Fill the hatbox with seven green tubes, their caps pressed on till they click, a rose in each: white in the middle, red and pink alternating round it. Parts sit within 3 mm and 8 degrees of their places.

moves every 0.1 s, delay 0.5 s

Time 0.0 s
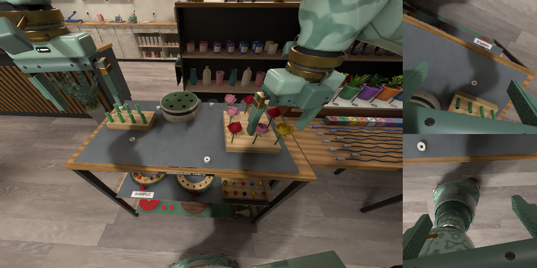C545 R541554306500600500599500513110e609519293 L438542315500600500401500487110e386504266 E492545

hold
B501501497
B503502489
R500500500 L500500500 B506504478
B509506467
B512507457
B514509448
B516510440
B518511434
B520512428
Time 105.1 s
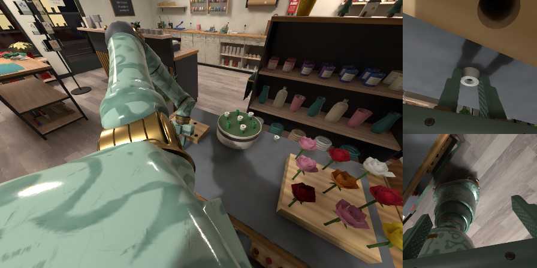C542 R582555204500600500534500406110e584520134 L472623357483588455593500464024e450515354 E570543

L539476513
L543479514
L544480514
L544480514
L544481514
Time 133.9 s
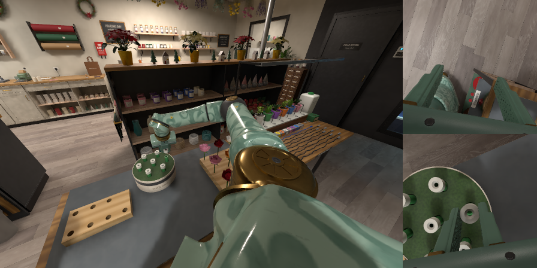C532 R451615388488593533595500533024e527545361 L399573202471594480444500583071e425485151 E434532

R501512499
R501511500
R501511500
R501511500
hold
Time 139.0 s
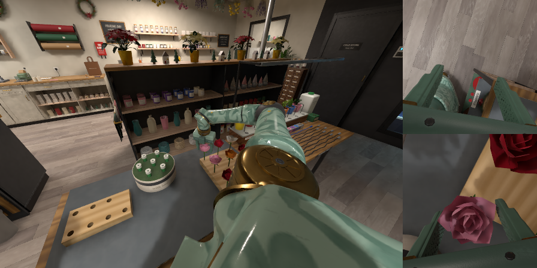C532 R503624400504599509593500464068e556547353 L399573202471594480444500583071e426485151 E434532

hold
hold
R501500500500500500497
hold
hold
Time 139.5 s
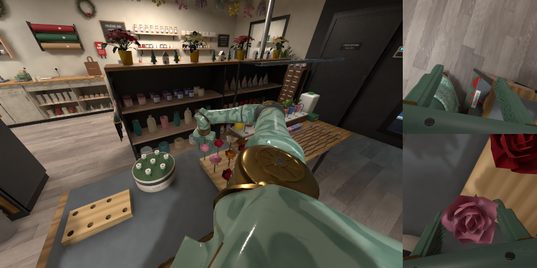C532 R503624400504599509593500464063e556547353 L399573202471594480444500583071e425485151 E434532

hold
R500497500
R500487499500500500497
R500475499500500500496
R500463499500500500509
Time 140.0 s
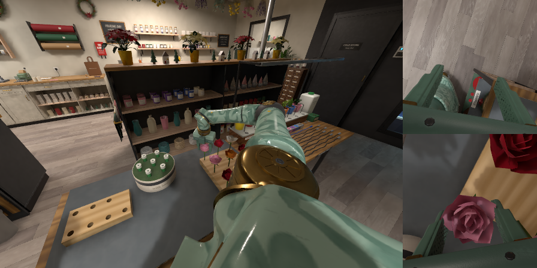C532 R504624400504599509593500464058e556547353 L399573202471594480444500583071e425485151 E434532

R496455498499500500497
R484457494
R471465489
R459477486500500499496
R453487484500500500509
R452491482500500500497
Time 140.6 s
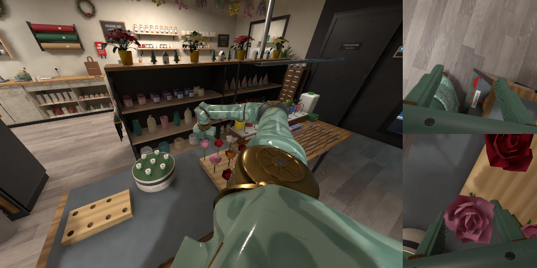C532 R503614400503599510593500464056e559546352 L399573202471594480444500583071e425485151 E434532

R452491482500500500496
R452491482500500500509e463491509
R451491482e461489507
R452491482e461491504
R452491483e459492502
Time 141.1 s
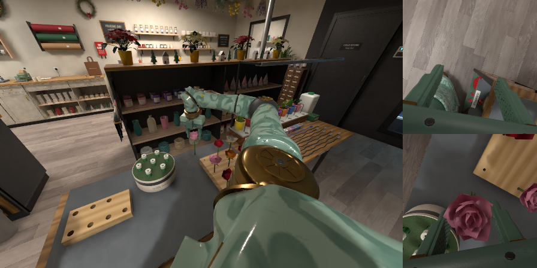C532 R487598394504599509593500464052e549544356 L399573202471594480444500583071e426485151 E434532

R452491483
R452490482
R452491482
R452491482
R453491482
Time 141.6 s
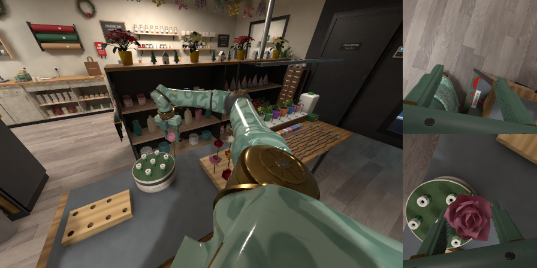C532 R461594384504599509593499464052e528540360 L399573202471594480444500583071e425485151 E434532

R456493484
R468501488
R482509493
R493508498
hold
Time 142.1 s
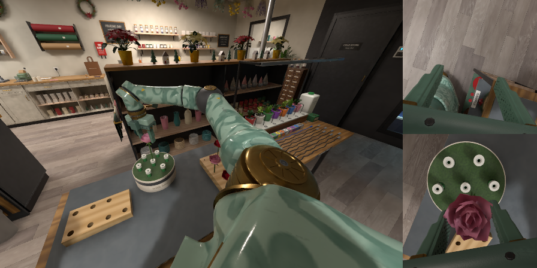C532 R435589375504600509593499464052e503535358 L399573202471594480444500583071e426485151 E434532

R501500500
hold
hold
hold
R501499500
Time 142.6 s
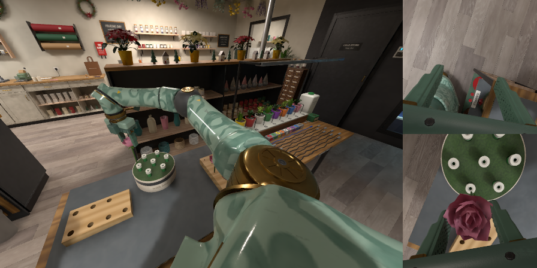C532 R420590370504600509593499464052e489536352 L399573202471594480444500583071e426485151 E434532

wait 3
R502506502501500500500
R502513503
R502517502
R501519501
R500526500
